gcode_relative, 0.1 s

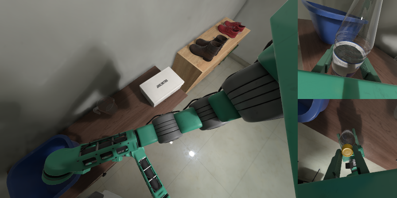R 461 119 205, 0 0 -100, 29 -96 0, 31. L 486 129 84, 93 34 -17, 34 -94 0, 61. Base. Camera 218 -53 828, 12 -34 -93, -95 -33 0

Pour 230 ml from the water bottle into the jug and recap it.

T1 G91 G1 X0.0 Y0.0 Z0.0 A0.0 B0.0 C0.0 S22.3
T2 G91 G1 X0.0 Y0.0 Z0.0 A0.0 B0.0 C0.0 S56.0
